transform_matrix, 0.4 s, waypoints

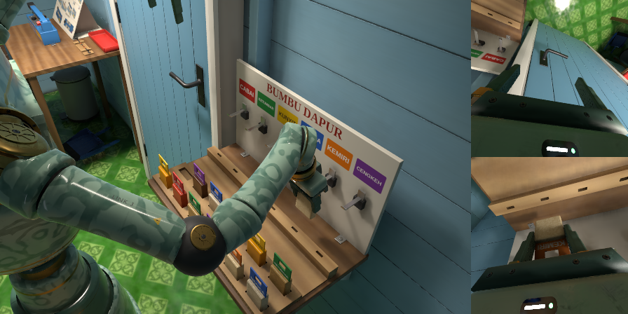R 589 -374 133, 31 1 -95, 0 100 1, 55. L 522 164 445, 18 14 -97, -16 98 11, 110. Base. Camera 98 -777 780, 44 63 -64, 82 -57 0
right matrix: -0.952 0.002 0.305 0.589 0.004 1.000 0.006 -0.374 -0.305 0.006 -0.952 0.133; gripper: 0.055
left matrix: -0.970 -0.160 0.181 0.522 -0.136 0.981 0.141 0.164 -0.200 0.112 -0.973 0.445; gripper: 0.110
base: 0.000 0.000 0.000

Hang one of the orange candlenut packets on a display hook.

right matrix: -0.952 0.002 0.306 0.603 0.004 1.000 0.006 -0.372 -0.306 0.007 -0.952 0.133; gripper: 0.047
